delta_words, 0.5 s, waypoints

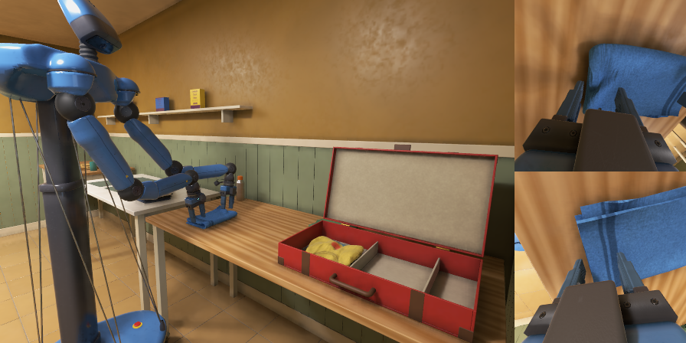R -309 462 1366, 10 99 14, 59 -17 79, 56. L -177 456 1541, -8 98 -16, -59 -18 -79, 56. Base. Camera 1308, 0 16 99, 100 0 0

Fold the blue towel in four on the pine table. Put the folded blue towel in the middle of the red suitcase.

R right 1 down 21 away 1 L down 25 tipright 1
